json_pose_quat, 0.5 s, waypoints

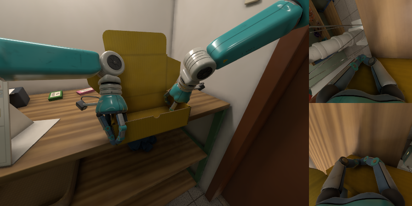R 531 -215 878, 50 6 -86, -69 64 -35, 12, tips 0 -6 119, 6 0 120, 0 20 118, -19 0 119. L 399 28 872, -51 6 -86, 73 55 -40, 16, tips 0 6 126, 1 0 126, 0 -23 118, -18 0 125. Base. Head -16 28. Camera 162 -25 1103, 85 -24 -46, -27 -96 0
{"right": {"position": [0.531, -0.215, 0.878], "rotation": [0.247, -0.418, 0.870, -0.084], "gripper": 0.012, "thumb": [0.000, -0.006, 0.119], "index": [0.006, 0.000, 0.120], "middle": [0.000, 0.020, 0.118], "ring": [-0.019, 0.000, 0.119]}, "left": {"position": [0.399, 0.028, 0.872], "rotation": [0.245, -0.461, -0.847, 0.101], "gripper": 0.016, "thumb": [0.000, 0.006, 0.126], "index": [0.001, 0.000, 0.126], "middle": [0.000, -0.023, 0.118], "ring": [-0.018, 0.000, 0.125]}, "base": [0.000, 0.000, 0.000], "head": [-0.276, 0.485]}

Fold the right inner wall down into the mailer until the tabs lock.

{"right": {"position": [0.531, -0.211, 0.882], "rotation": [0.247, -0.419, 0.870, -0.079], "gripper": 0.000, "thumb": [0.000, 0.012, 0.107], "index": [-0.021, 0.000, 0.099], "middle": [0.001, 0.007, 0.111], "ring": [0.000, -0.001, 0.110]}, "left": {"position": [0.395, 0.030, 0.859], "rotation": [0.266, -0.459, -0.842, 0.098], "gripper": 0.002, "thumb": [0.000, -0.024, 0.103], "index": [-0.036, 0.000, 0.094], "middle": [0.000, -0.018, 0.118], "ring": [-0.012, 0.000, 0.125]}}
